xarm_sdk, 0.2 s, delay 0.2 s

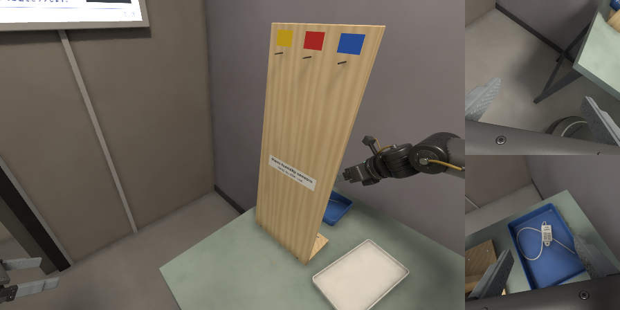R 700 -441 178, 65 23 -73, 34 -94 0, 82. L 463 421 131, 51 -56 -65, -60 -78 20, 110. Camera 139 -8 648, 84 -7 -54, -9 -100 0
right.set_servo_cartesian([700.3, -440.6, 177.9, 179.7, -43.3, 20.2])
right.set_gripper_position(637)
left.set_servo_cartesian([462.9, 420.9, 130.8, 162.9, -47.2, -24.9])
left.set_gripper_position(850)

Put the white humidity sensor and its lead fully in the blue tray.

right.set_servo_cartesian([655.3, -457.5, 238.5, 180.1, -42.9, 20.3])
right.set_gripper_position(850)
left.set_servo_cartesian([463.0, 421.2, 130.4, 162.9, -47.2, -24.9])
